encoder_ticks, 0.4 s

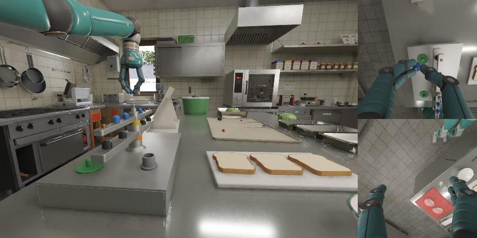R joints -3 147 14 63 -37 106 85, 386 -456 444, 0 0 -100, 0 100 0, 126, tips 0 -75 146, 12 74 147, -12 74 147. L joints 91 82 -62 41 -94 106 -78, 471 636 242, -2 4 -100, 54 -84 -4, 6, tips 0 13 146, 12 -10 147, -12 -10 147. Torso joints 470. Base. Head 45 10. Camera 174 66 227, 70 70 -17, 71 -71 0
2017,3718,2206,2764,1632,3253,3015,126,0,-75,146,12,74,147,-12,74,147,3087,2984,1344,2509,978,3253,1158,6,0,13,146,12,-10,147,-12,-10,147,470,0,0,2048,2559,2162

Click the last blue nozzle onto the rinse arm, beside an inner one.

2017,3718,2206,2763,1632,3253,3015,126,0,-75,146,12,74,147,-12,74,147,3022,3059,1378,2783,1047,3232,1411,0,0,8,144,12,-5,145,-12,-7,146,470,0,0,2048,2559,2162
